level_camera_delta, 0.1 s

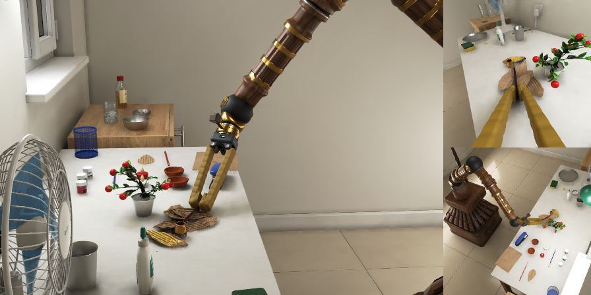R -53 569 1442, -31 64 -70, -92 0 40, 4. Camera 598, 0 28 96, 100 0 0

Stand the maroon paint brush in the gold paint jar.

R500494500500500500496
